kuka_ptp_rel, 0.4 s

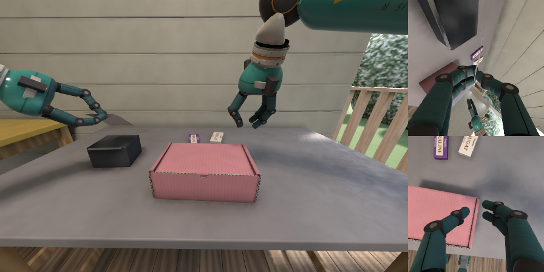R joints 79 47 -57 101 -120 89 -34, 554 -116 166, 42 1 -91, 17 -98 7, 22, tips 0 -20 145, 12 19 147, -12 19 147. L joints 37 79 -30 108 -90 30 15, 554 276 185, 66 -53 -53, 64 3 77, 0, tips 0 5 144, 12 -5 146, -12 -7 145. Torso joints 476. Base. Head 0 22. Camera 201 0 266, 93 0 -37, 0 -100 0

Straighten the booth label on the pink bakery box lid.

L: PTP_REL {A1 4.91, A2 -7.57, A3 -2.97, A4 9.81, A5 -23.03, A6 6.69, A7 22.51}
